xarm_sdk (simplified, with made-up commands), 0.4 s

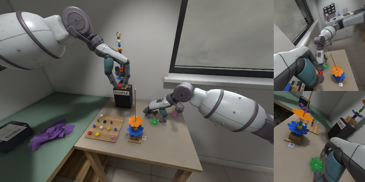R 690 -25 826, 1 0 -100, 28 96 0, 34, tips 24 21 139, 23 96 140, 9 55 93. L 616 154 1094, -12 -5 -99, -43 90 0, 3, tips 22 -41 153, 24 -73 154, 9 -55 78. Base. Head 10 30. Camera 262 16 1271, 85 15 -50, 17 -99 0
right.set_servo_cartesian([690.4, -24.8, 826.0, 179.8, 0.3, 163.6])
right.set_gripper_position(244)
right.move_thumb(23.8, 20.6, 138.7)
right.move_index(23.3, 95.7, 140.0)
right.move_middle(8.6, 54.6, 92.5)
left.set_servo_cartesian([615.9, 154.0, 1093.7, 179.7, -7.8, -154.5])
left.set_gripper_position(23)
left.move_thumb(21.7, -40.7, 152.8)
left.move_index(24.1, -73.3, 154.3)
left.move_middle(8.9, -55.4, 78.5)
base.move(0.0, 0.0, 0.0)
head.move(9.8, 29.9)

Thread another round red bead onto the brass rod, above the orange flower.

right.set_servo_cartesian([690.4, -24.9, 825.6, 179.8, 0.3, 163.6])
right.set_gripper_position(246)
right.move_thumb(23.4, 20.3, 138.6)
right.move_index(23.2, 95.8, 139.9)
right.move_middle(8.6, 54.6, 92.6)
left.set_servo_cartesian([581.4, 94.8, 1144.8, 179.7, -7.8, -157.9])
left.set_gripper_position(0)
left.move_thumb(22.5, -51.4, 149.5)
left.move_index(25.9, -62.0, 150.7)
left.move_middle(8.8, -54.9, 79.1)
base.move(0.0, -0.1, 0.0)
